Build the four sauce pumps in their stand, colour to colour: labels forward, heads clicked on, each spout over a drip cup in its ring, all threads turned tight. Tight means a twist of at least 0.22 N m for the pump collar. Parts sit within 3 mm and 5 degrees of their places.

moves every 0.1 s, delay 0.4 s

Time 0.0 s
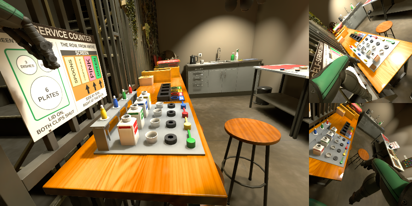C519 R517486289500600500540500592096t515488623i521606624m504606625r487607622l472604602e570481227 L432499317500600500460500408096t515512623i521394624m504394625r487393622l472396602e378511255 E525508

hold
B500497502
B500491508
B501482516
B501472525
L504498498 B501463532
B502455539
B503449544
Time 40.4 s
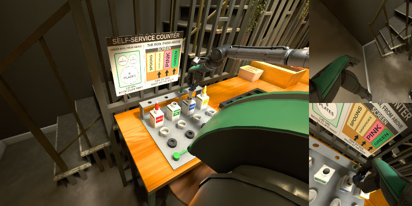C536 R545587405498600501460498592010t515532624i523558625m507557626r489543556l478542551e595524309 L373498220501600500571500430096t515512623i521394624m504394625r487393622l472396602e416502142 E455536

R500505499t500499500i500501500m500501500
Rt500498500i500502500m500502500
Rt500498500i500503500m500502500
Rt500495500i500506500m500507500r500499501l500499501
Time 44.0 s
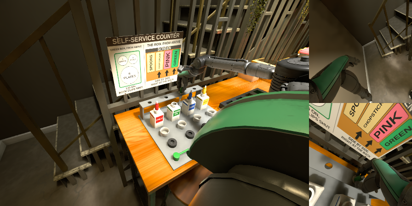C536 R535600422499600501460499592012t515531625i524558626m506557626r490540566l478539559e583537325 L373498220501600500571500430096t515512623i521394624m504394625r487393622l472396602e416502142 E455536

R500473500t501514496l501500498
R500462500i498493498r500500497l500500498
R500456499
R499459497r500501497l500500498
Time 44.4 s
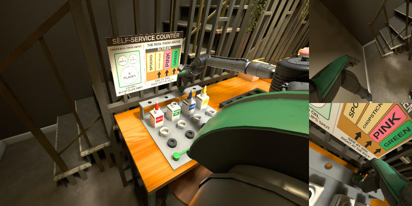C536 R535598422499600500460499592009t515534624i524559625m506558626r490540562l479539556e583537325 L373498220501600500571500430096t515512623i521394624m504394625r487393622l472396602e416502142 E455536

R497467493
R491477481
R485485469500500501500r500501499l500501499
R482491460e517486479
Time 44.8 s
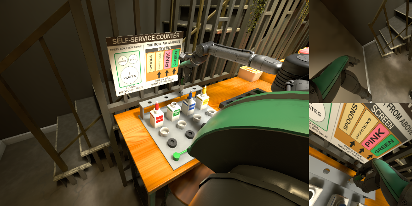C536 R535581422499600501460499592009t515534624i524558626m506558626r490540559l479539554e584534324 L373498220501600500571500430096t515512623i521394624m504394625r487393622l472396602e416502142 E455536

R481495455500499501500e517487477
R481498457500499502500r499501499l500501499
R483501462500500502500
R487505473
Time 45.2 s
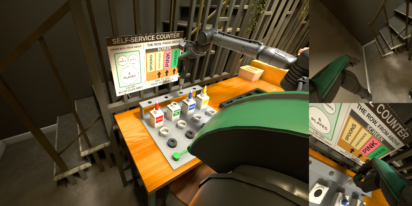C536 R532573414499600501460498592009t515534624i524558626m506558626r490541557l479539552e587531320 L373498220501600500571500430096t515512623i521394624m504394625r487393622l472396602e416502142 E455536

R492507484
R497505493
hold
hold
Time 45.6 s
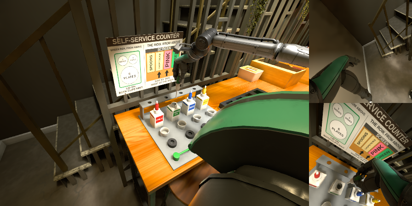C536 R524572396497600502459497591009t515534624i524558626m506558626r490542556l478541551e594525311 L373498220501600500571500430096t515512623i521394624m504394625r487393622l472396602e416502142 E455536

hold
R499506500
R499514500500500499500
R500524500
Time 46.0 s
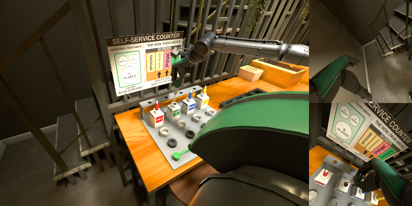C536 R522574392497600502460497591009t515534624i524558626m506558626r490542556l478541551e595524309 L373498220501600500571500430096t515512623i521394624m504394625r487393622l472396602e416502142 E455536

R501531500
R500535500
R500535500
R501530499
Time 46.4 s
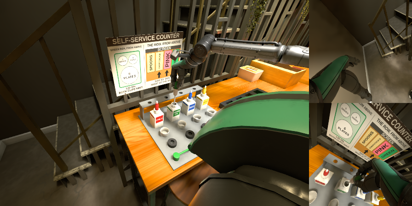C536 R522576392497600501460497591009t515534624i524558626m506558626r490542556l478541551e594524310 L373498220501600500571500430096t515512623i521394624m504394625r487393622l472396602e416502142 E455536

R500523499t500510497i499495498m500494498r500501500l500501500
R500516500t500504499i500498499m500498499l500501500
R500510500t500499500i500501500m500501500r500499500l500499500
R500504500t500499500i500501500m500501500r500499500l500499500
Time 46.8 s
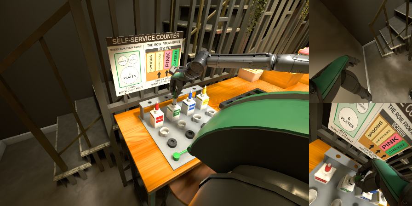C536 R522593392497600501460498591009t515534624i524558626m506558626r490542556l478541551e593525312 L373498220501600500571500430096t515512623i521394624m504394625r487393622l472396602e416502142 E455536

Rt500498500i500502500m500502500
Rt500498500i500503500m500502500
Rt500495500i500506500m500507500r500500501l501500501
Rr500499504l501498503
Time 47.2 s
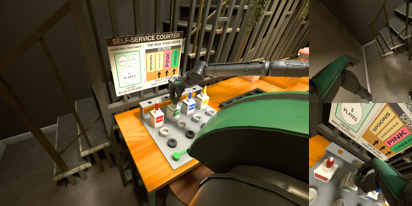C536 R522599392497600501460498591011t515533625i524559625m506559626r490542556l478542551e592526313 L373498220501600500571500430096t515512623i521394624m504394625r487393622l472396602e416502142 E455536

R500493500l501499505
R500483499t500500499i499500500m501500500r500499506
R500469496t500495500i500505500m501505499r500500505l500500502
R499458492t500492500i500508500m500508499r500500504l500500502
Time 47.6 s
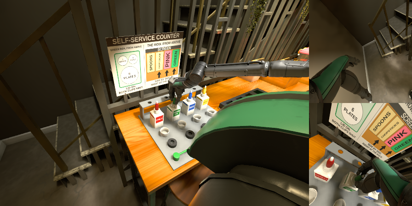C536 R522599392497600502460498591018t515530625i524563625m506562626r490541556l478541551e592526313 L373498220501600500571500430096t515512623i521394624m504394625r487393622l472396602e416502142 E455536

R497458483e508494485
R496465473m500504500r500500502l501500502
R497479474
R498493481l501500502
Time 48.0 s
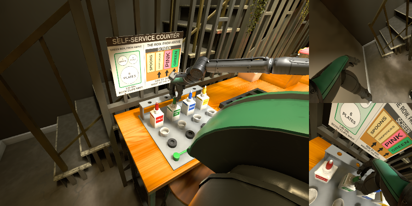C536 R522592391497600502460497591025t515527624i524567626m506567626r490540563l478540556e593524311 L373498220501600500571500430096t515512623i521394624m504394625r487393622l472396602e416502142 E455536

R498501490
hold
hold
hold
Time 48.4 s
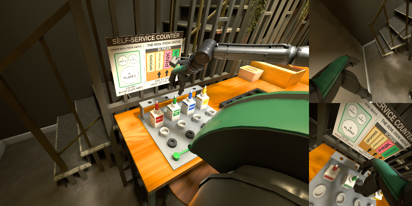C536 R521577382498600502460497591039t515520624i524574626m506574625r490540566l479539558e597521304 L373498220501600500571500430096t515512623i521394624m504394625r487393622l472396602e416502142 E455536

hold
B497499498
B489496495
B480493491
